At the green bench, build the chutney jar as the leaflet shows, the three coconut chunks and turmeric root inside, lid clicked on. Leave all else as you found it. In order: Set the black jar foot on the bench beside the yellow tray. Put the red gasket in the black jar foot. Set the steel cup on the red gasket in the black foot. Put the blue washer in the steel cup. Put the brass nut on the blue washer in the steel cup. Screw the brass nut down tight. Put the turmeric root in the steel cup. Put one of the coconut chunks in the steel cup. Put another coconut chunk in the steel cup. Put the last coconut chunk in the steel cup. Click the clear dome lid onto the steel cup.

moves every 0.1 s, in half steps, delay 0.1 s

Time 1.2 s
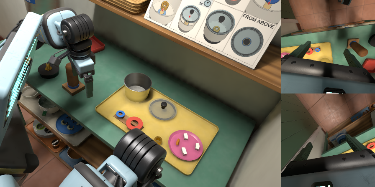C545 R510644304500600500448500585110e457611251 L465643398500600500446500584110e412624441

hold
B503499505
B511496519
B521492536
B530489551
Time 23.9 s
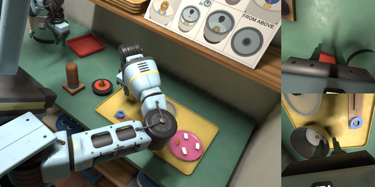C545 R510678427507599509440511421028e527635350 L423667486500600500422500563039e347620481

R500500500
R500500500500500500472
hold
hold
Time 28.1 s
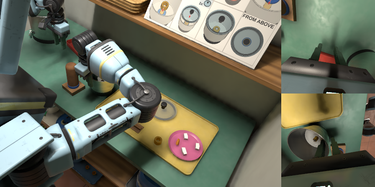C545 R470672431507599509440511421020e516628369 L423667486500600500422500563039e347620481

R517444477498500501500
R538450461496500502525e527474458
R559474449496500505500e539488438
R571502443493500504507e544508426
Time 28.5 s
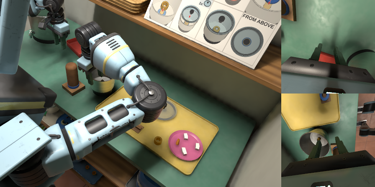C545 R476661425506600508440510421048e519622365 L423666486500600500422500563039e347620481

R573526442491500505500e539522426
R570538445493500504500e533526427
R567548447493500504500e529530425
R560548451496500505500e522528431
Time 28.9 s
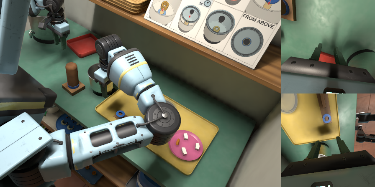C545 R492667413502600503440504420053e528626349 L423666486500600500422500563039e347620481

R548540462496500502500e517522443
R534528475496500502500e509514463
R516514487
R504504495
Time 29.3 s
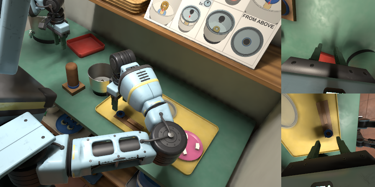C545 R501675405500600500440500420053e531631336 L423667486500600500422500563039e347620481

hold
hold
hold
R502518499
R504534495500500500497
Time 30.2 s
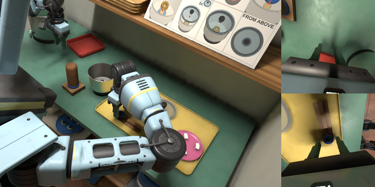C545 R502685404500600500440500420050e532635334 L423667486500600500422500563039e347620481

R500514500
hold
hold
R500498500500500500481
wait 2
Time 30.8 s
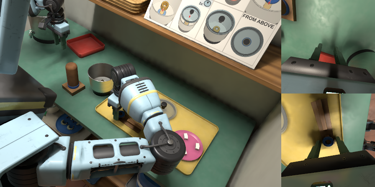C545 R502687404500600500440500420050e531637334 L423667486500600500422500563039e347620481

hold
hold
hold
hold
hold
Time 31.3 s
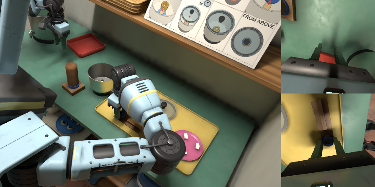C545 R502687404500600500440500420035e531637334 L423667486500600500422500563039e347620481

R500496500500500500495
R497476504
R493452513
R482434533e494464542
R469428551e486458562
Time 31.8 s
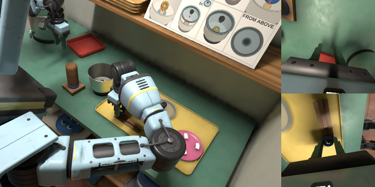C545 R501682405500600500440500420035e531635335 L423667486500600500422500563039e347620481

R462428564
R460432568
R455446572
R453460581e455458584
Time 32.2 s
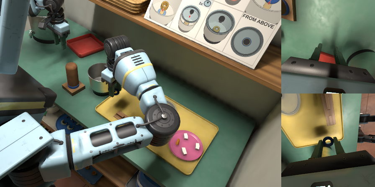C545 R493666418500600500440500420035e527626351 L423667486500600500422500563039e347620481

R450478584e449452581
R450490584
R460502568
R473506547
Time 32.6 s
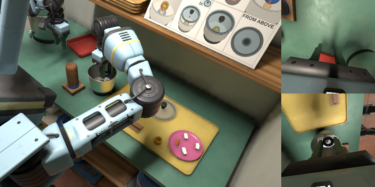C545 R483660436500600500440499420035e516619369 L423667486500600500422500563039e347620481

R487506523
R495502507
hold
hold
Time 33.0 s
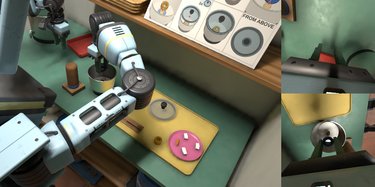C545 R479661442500600500440500420035e511619374 L423667486500600500422500563039e347620481

hold
R502528499
R500556500
R500570500
R500566500e503528501
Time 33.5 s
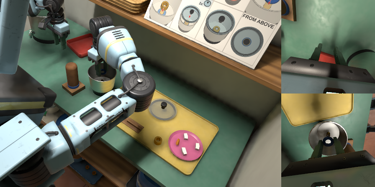C545 R479667442500600500440500420035e512623374 L423667486500600500422500563039e347620481

R500552500
R500538500
R500530500
R500526500500500500510
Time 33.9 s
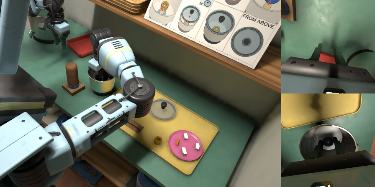C545 R479679442500600500440500420035e512628374 L423667486500600500422500563039e347620481

R500516500500500500509
hold
hold
hold
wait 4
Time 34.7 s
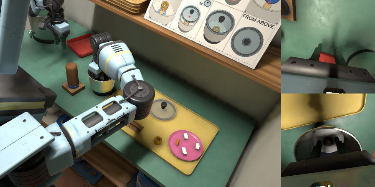C545 R479683442500600500440500420044e512630374 L423667486500600500422500563039e347620481

hold
R500472500500492500500
R499442498500482500500
R502414495499474498500
R509406488499470498504e502446492
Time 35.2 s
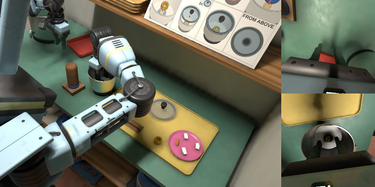C545 R479674442500600500447500415044e512627374 L423667486500600500422500563039e347620481

R534426463500470500500e525456463
R557458437498470501504
R572486424498472501500
R575504420500476500500
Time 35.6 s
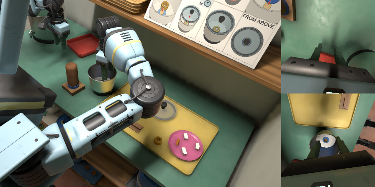C545 R488660433500600500468500405052e517619366 L423667486500600500422500563039e347620481

R574518418500478500500
R573524421497478499500e540514407
R573526421497478499500
R573524421500478500500
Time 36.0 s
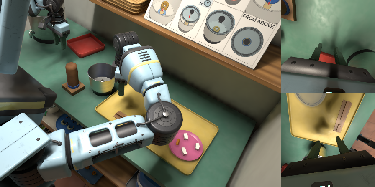C545 R504664415500600500485500401052e528623347 L423666486500600500422500563039e347620481

R573526421500478500500
R572528424499478498500
R572528424497476499500
R571526422498476501500e502508408
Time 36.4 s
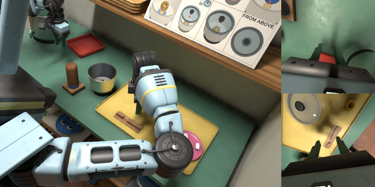C545 R520670397500600500502500400052e533627326 L423667486500600500422500563039e347620481

R571526422500478500500e497504411
R569524426500480500500e492506420
R554520441500482500500
R540514457499488498500
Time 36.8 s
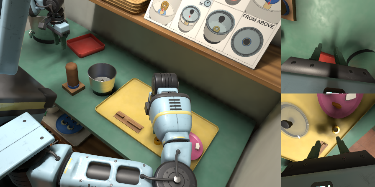C545 R535676381500600500518500402052e532629307 L423666486500600500422500563039e347620481

R522508479499494498500
hold
R500500500
hold
hold
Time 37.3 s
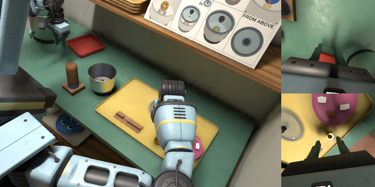C545 R539677377500600500523500403052e531630301 L423667486500600500422500563039e347620481

R500518496500500500493
R501538493500500500490
R501546490
R502542495501500502500
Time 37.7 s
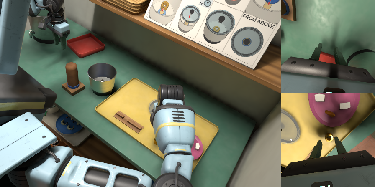C545 R539682375501600500522500403042e531631300 L423667486500600500422500563039e347620481

R501536497
R500528500
R500514500
hold
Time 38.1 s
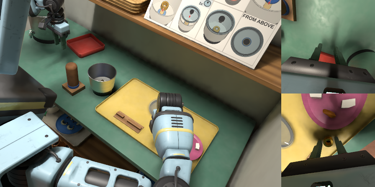C545 R539690375500600500522500403042e531633299 L423667486500600500422500563039e347620481

hold
R500500500500500500460
R500500500500500500460
R500500500500500500464
hold
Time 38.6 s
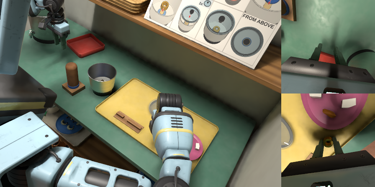C545 R539690375500600500522500403029e531634299 L423667486500600500422500563039e347620481

R498496501
R496474505500496500500
R489452513500492500500
R472452532499480498500e508482535
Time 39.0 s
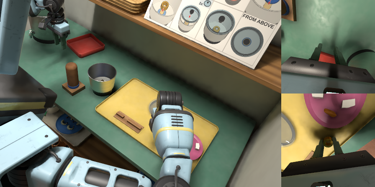C545 R538686376500600501524501403029e531633299 L423667486500600500422500563039e347620481

R456462549499468498500
R449470557498464501500
R447474557498464501500
R447472557500464500500
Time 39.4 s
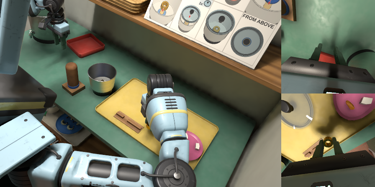C545 R529678386500600499546500411029e533630309 L423667486500600500422500563039e347620481

R447472557502462499500
R449474557500462500500e500484562
R449474557500464500500
R449472557500464500500
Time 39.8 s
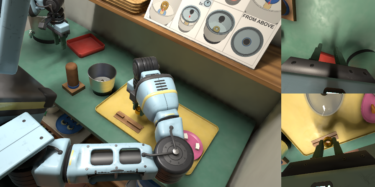C545 R518672399500600500569500428029e533628323 L423666486500600500422500563039e347620481

R448472556500464500500
R448472556500464500500
R447474557500464500500
R448474558500464500500e479480566
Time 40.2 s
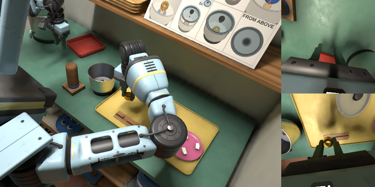C545 R506666411500600500586500449029e531626339 L423667486500600500422500563039e347620481

R449474557500462500500
R449476557500462500500
R447480557500464500500
R447488557500464500500
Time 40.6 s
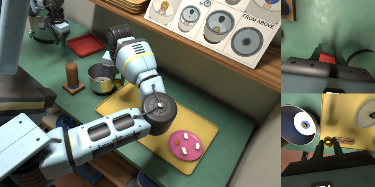C545 R495661424500600500597500476029e525622354 L423667486500600500422500563039e347620481

R448494556500464500500
R449498557500464500500e459490559
R452500554502466499500
R461504544503472501500
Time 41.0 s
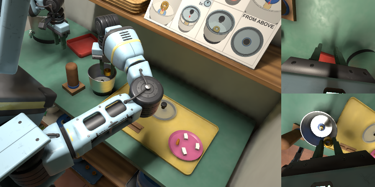C545 R484660437500600499600500503029e516620368 L423666486500600500422500563039e347620481

R472506532501480502500
R486504517500490500500
hold
hold
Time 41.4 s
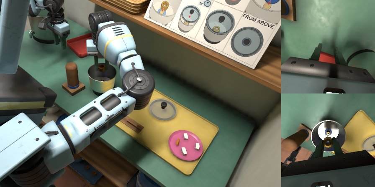C545 R478661442500600500599500515029e511620375 L423667486500600500422500563039e347620481

hold
hold
R500522500
R501546497
R502564499
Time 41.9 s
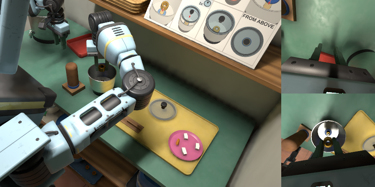C545 R478662442500600500599500515029e511621375 L423666486500600500422500563039e347620481

R502568499
R502556499e504524498
R502536499e504512495
R500524500
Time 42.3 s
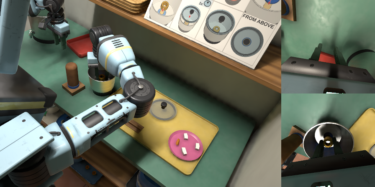C545 R479676442500600500599500515029e512628374 L423667486500600500422500563039e347620481

R498520501
hold
R500502500
hold
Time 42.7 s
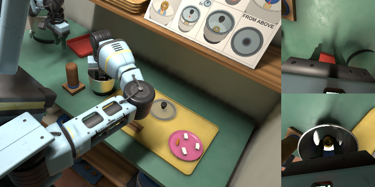C545 R479680442500600500599500515029e512630374 L423666486500600500422500563039e347620481

hold
hold
R500504500500548500500
R500508500500596500500
R500508500500614500500e500502500
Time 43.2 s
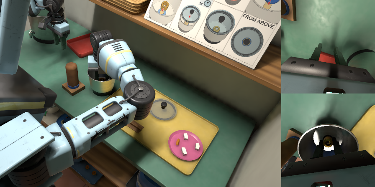C545 R479680442499600500600501501029e512631374 L423666486500600500422500563039e347620481

R500508500500616500500e500500500
R500508500500616500500e500504500
R502508499501616502500e502506499
R502508499501618502500e503506496
